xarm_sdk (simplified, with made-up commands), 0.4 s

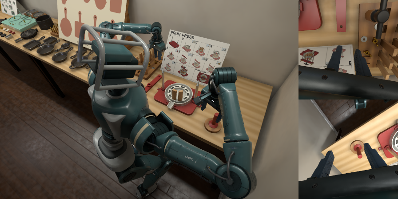R 288 -299 294, 1 1 -100, 0 100 1, 69. L 467 291 162, 0 0 -100, -6 100 0, 29. Base. Camera -122 -503 896, 33 55 -77, 80 -59 -8
right.set_servo_cartesian([287.6, -298.9, 293.6, 179.4, 0.4, -179.8])
right.set_gripper_position(530)
left.set_servo_cartesian([467.1, 290.5, 162.4, 179.7, 0.2, -176.8])
left.set_gripper_position(222)
base.move(0.0, 0.0, 0.0)

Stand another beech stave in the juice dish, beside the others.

right.set_servo_cartesian([287.7, -298.8, 293.5, 179.4, 0.4, -179.8])
left.set_servo_cartesian([463.3, 371.5, 148.2, 179.6, 0.3, -167.5])
base.move(-0.1, -0.1, 0.0)
